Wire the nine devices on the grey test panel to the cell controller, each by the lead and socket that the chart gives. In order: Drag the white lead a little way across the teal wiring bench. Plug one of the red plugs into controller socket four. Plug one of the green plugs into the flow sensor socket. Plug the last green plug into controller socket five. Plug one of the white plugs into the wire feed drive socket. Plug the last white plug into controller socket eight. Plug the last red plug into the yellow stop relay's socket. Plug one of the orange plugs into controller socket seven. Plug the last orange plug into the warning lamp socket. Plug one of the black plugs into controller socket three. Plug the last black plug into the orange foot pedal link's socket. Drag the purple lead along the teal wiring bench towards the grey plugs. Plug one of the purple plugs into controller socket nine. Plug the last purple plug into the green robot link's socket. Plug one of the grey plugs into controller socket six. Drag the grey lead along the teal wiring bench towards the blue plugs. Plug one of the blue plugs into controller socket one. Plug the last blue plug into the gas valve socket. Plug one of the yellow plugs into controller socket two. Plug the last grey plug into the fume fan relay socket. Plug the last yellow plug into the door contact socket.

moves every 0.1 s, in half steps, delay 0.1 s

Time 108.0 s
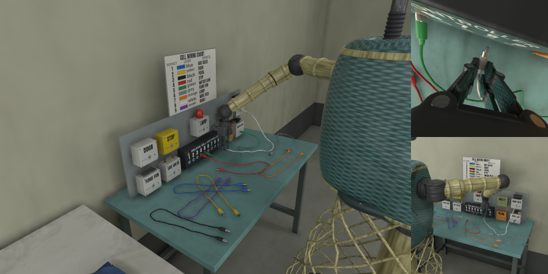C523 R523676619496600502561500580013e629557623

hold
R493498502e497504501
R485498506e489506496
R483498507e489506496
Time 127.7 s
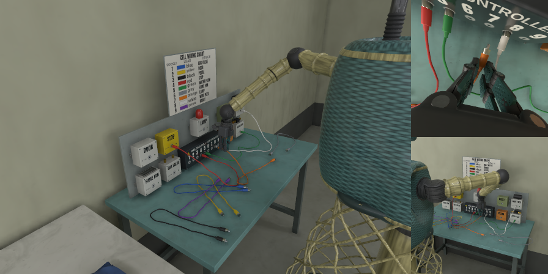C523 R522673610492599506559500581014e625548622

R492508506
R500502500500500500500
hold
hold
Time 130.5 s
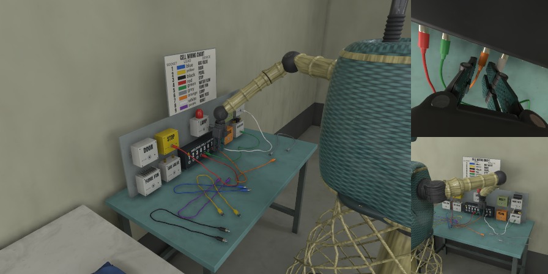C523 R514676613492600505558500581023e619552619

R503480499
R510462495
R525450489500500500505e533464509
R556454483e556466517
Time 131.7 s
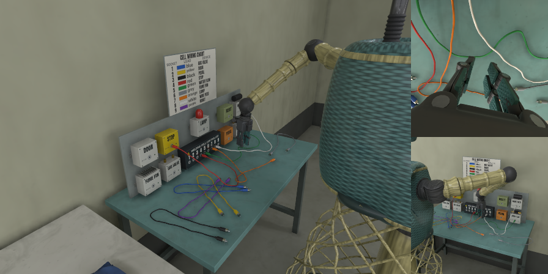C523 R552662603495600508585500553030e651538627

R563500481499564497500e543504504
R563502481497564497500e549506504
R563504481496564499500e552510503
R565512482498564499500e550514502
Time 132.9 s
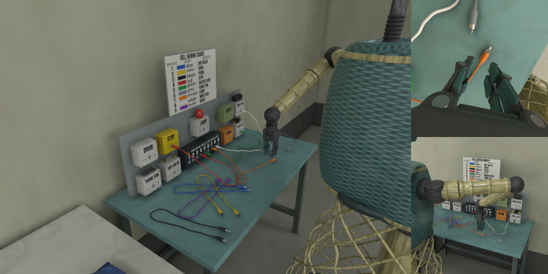C523 R590675592503600504576501435033e680549628

Re503506499
hold
hold
R498510499498502499500
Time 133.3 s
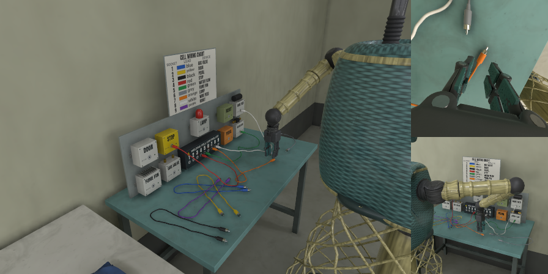C523 R591676592503600504574501433033e681550628

R498524499498504499500
R497538501500504500500
R497548501500504500500
R500544500500504500500
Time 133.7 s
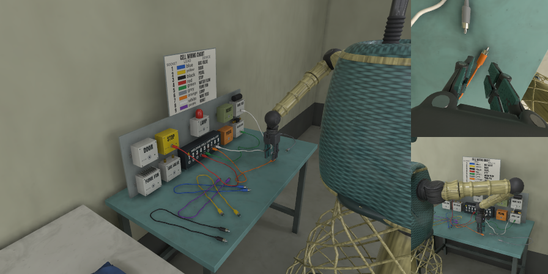C523 R591681592503600504573500432033e678552628

R500528500
R501514498
hold
hold
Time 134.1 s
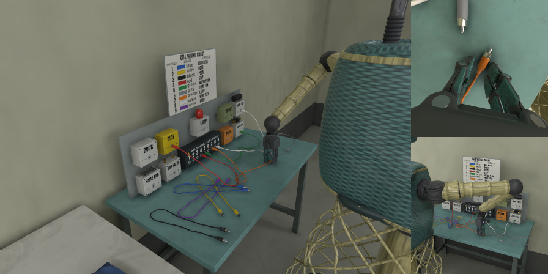C523 R591687593503600504572500430033e675554628

R501504498501500498467
hold
hold
hold
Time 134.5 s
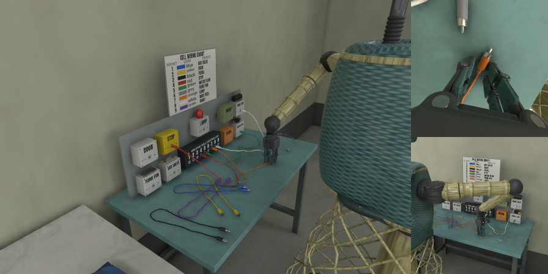C523 R591687593503600504572501430014e675554629

hold
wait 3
R503494499
R502482501
R496458501500496500500e522484499
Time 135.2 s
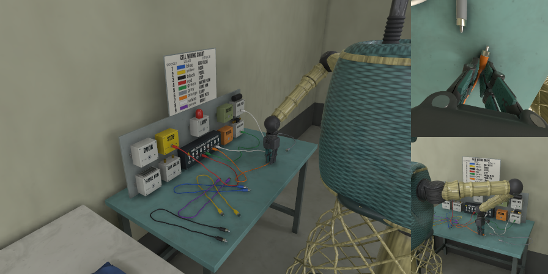C523 R591686592504600504572500430013e675554628

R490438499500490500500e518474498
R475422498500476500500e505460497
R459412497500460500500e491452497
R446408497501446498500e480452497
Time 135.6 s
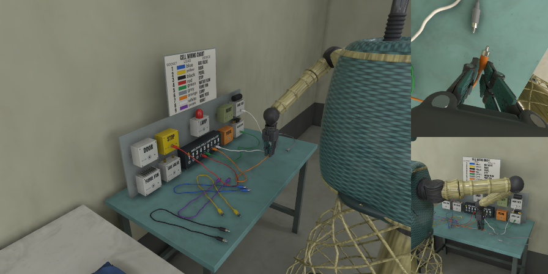C523 R587672592502600504580501440013e678548628

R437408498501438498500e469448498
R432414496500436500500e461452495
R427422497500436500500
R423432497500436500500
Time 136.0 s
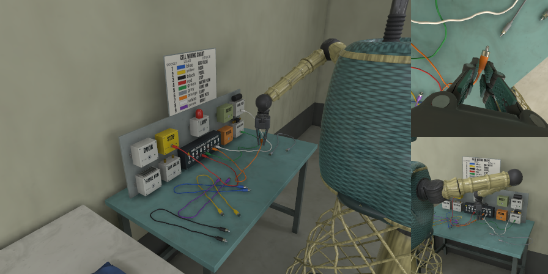C523 R574653592501600505598500482015e672538627

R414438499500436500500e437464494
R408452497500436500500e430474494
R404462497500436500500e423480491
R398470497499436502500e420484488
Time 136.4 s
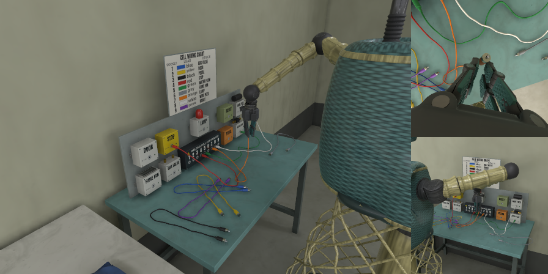C523 R555641591499600505596499529014e659530626

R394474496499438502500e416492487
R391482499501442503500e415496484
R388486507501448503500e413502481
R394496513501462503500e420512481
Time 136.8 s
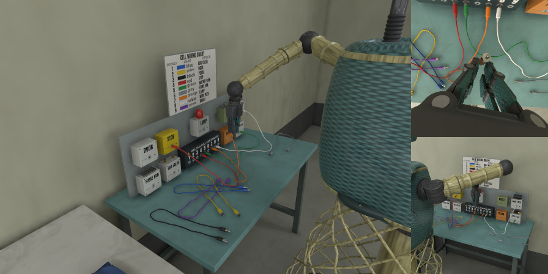C523 R532636591497600504573500568014e640527623

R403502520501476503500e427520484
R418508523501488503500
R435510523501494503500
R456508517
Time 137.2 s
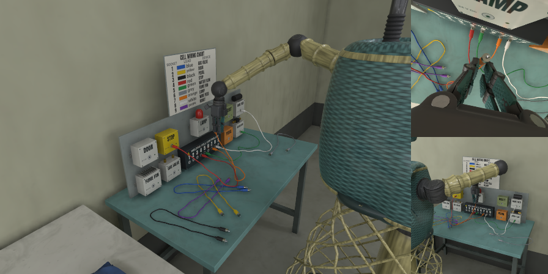C523 R511637595496600503561500579014e621531618

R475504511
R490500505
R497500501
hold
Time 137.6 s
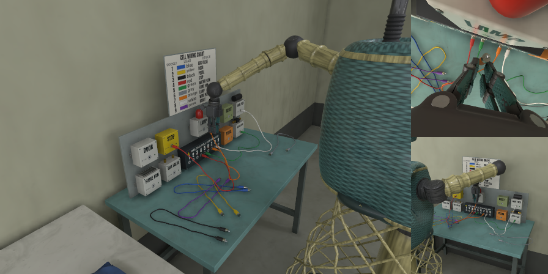C523 R507638597495600504561500580014e618532617

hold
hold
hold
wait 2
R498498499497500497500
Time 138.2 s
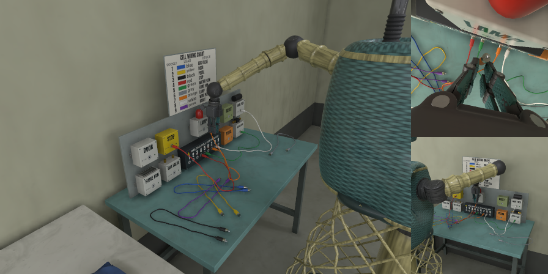C523 R507638597495600504561500579014e618532617

R496496499494500492500
R494496500493500489500e484516497
R492496499491500489500
R491498501492500491500
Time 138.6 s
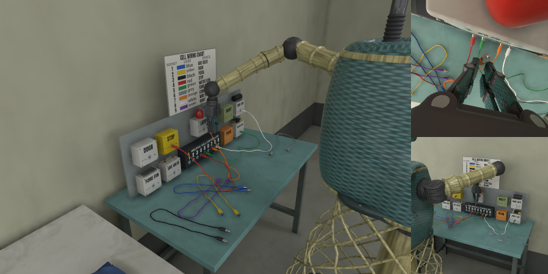C523 R506637597502600498561500579014e616535616

R488496504496500494500
R489498507
R489498507
R494500504
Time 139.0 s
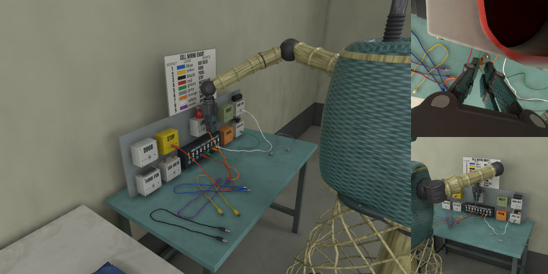C523 R504637598505600496561500579014e613535615

hold
hold
hold
R498498499499502497500
R498498499496502494500
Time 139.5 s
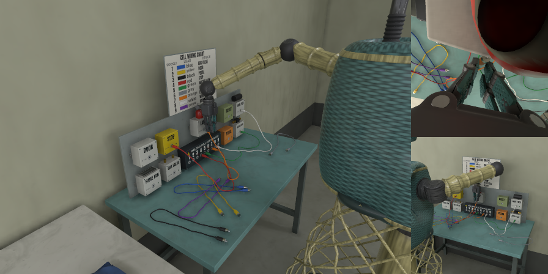C523 R504637599505600496561500579014e613535615

R498498499494502492500
R498496499492504491500
R497496501491504489500
R492498504491504489500
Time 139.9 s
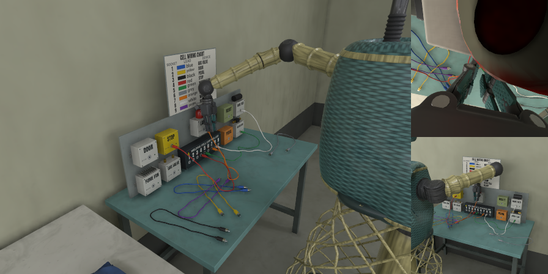C523 R504636598509599492563500578014e611536614

R489500509
R485500514
R482502517
R480502516
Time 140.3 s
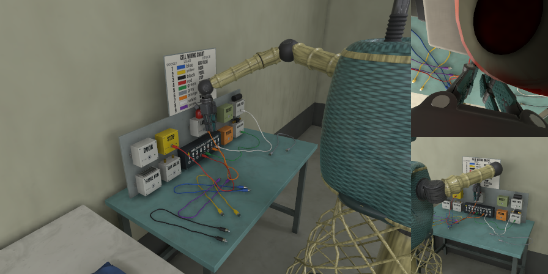C523 R503635598508599492564501577014e610536614

hold
hold
R492506510491500482500
R496506507
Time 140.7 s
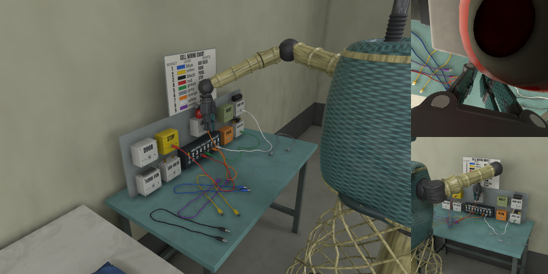C523 R502635599506600493564502577014e611536614

R496506505
R496508507
hold
hold
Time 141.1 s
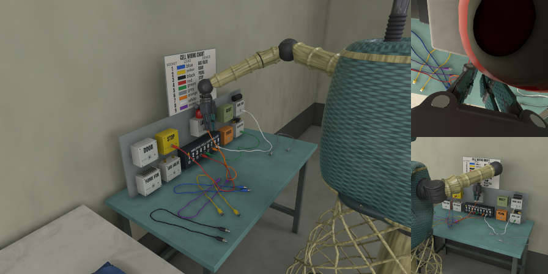C523 R503635599508599492564501577014e610535614

hold
R501510503e489518496
R509510499e492520499
R514510496
R515508494
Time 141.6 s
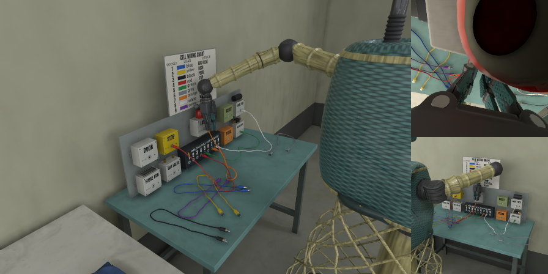C523 R504635598510599491564500577014e610536614

R510506495
hold
hold
hold
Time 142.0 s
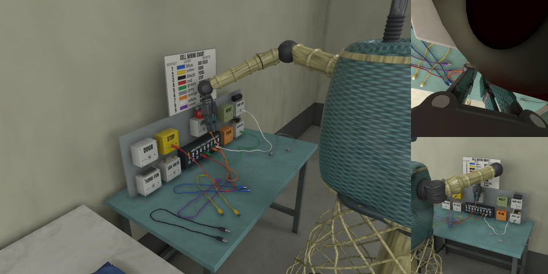C523 R506636598514598489564500577014e610537614

hold
R499500497503500503500
R499500496504500506500
R500500494508500509500
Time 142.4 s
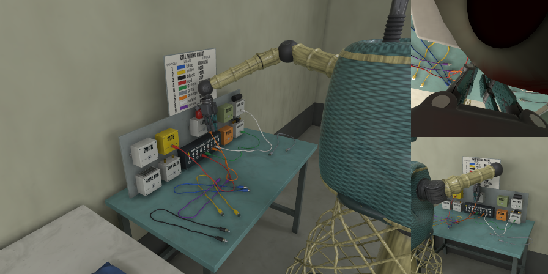C523 R506636598512599490564500577014e611536614

R500500494509500511500
R494500498506498508500
R491500503503500505500
R487500506
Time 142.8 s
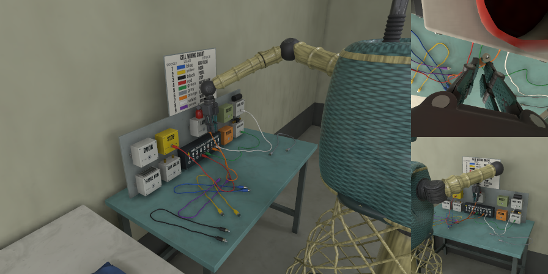C523 R505636597506600495564500577014e613535615

R489500507502500501500
hold
hold
hold
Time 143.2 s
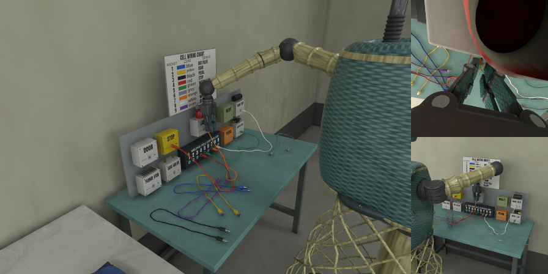C523 R503636598506600495564500577014e612535614

R508498494
R519500487e516500508
R536502480500506500500e529500514
R556508479500512500500e545490517
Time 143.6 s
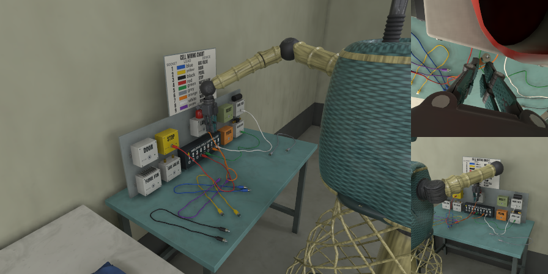C523 R505636597505600496564500577014e613534615

R579518484501526503500e566488524
R599528489503538503500e582490527
R613532491505544504500e592488527
R616534493506546502500e593496525
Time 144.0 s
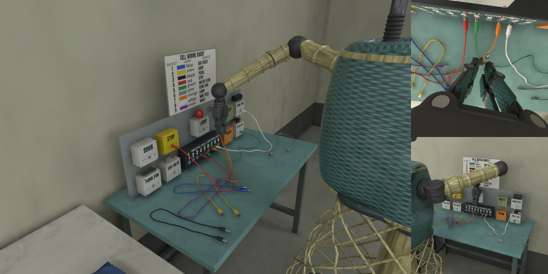C523 R524641594502600497580500561014e632531621

R619534491504548501500
R619534491504550501500
R619536491506548500500e592508516
R616536493506548500500
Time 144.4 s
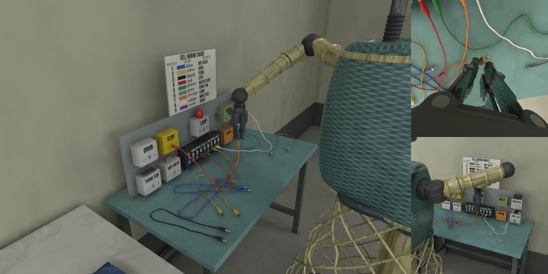C523 R547648593499600500594501533014e647531625

R608538494504544499500
R591542493504536499500
R557548494503522497500e528526505
R527552496501512498500e503530503
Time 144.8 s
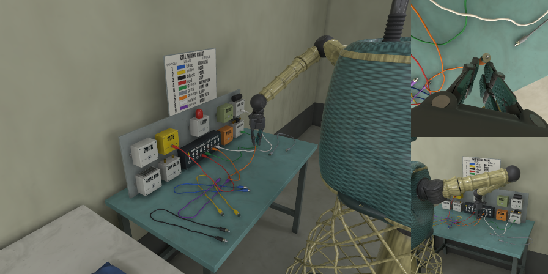C523 R570656591499600504600501501014e665534627

R506552500501504498500e484526503
R500548500e478522503
R501546498e478520503
R501546498e480524502
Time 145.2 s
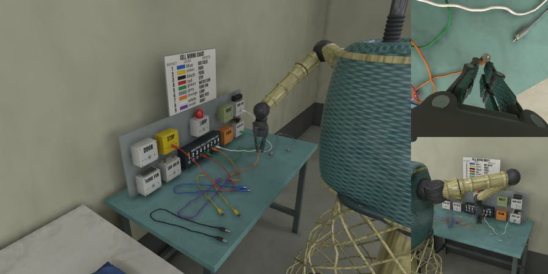C523 R573668591501600505600499496014e663540628

R498546499e484524503
R500546500e485528501
R499546497
R501544498
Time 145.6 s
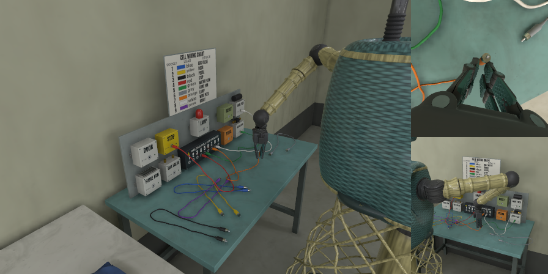C523 R573678591501600505600500496014e658545628

R501534498
R501528496
R501514498
R501506498
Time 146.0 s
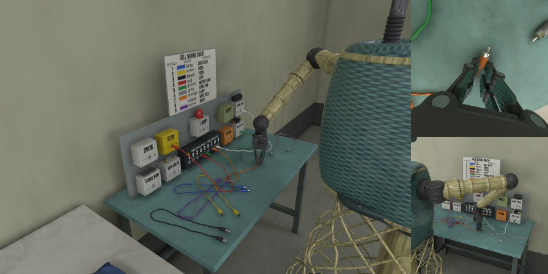C523 R573685591500600505600500496014e655549628

hold
hold
R501506498498500499514
hold
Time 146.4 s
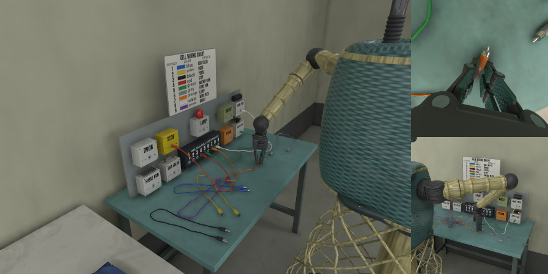C523 R573686591500600506600500496014e655549628

R500502500
hold
hold
hold
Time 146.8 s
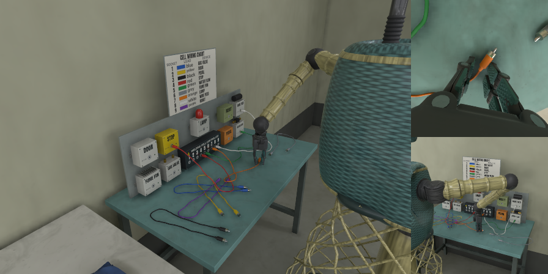C523 R573686591501600505600500496028e655550628

hold
hold
hold
hold
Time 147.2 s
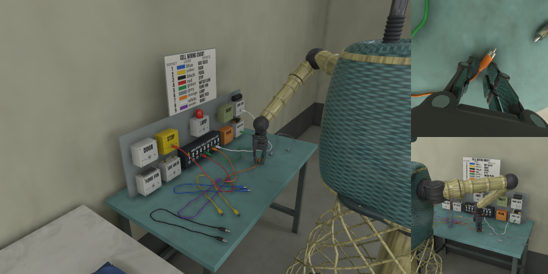C523 R573686591500600505600500496028e655550628

hold
hold
hold
hold
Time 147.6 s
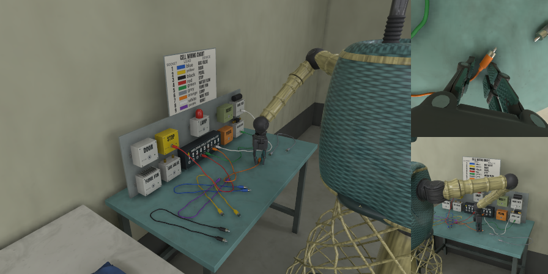C523 R573686591500600505600500496028e655550628

hold
hold
hold
hold
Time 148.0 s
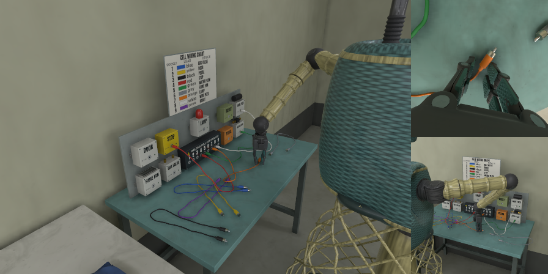C523 R573686591500600505600500496028e655550628

R500490500
R500476500500502500500
R500456500500508500500
R500444500500514500504e525474500
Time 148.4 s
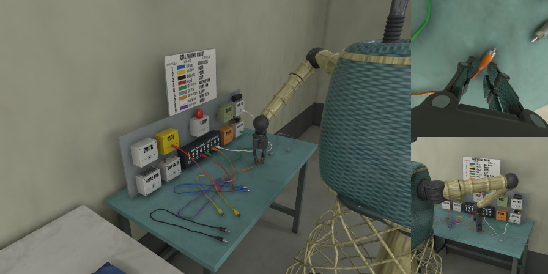C523 R573683591500600505600500495028e657547628

R500456500500524500500e523490499
R501478504500532500500
R501494503501528498500
R499494502501518498500
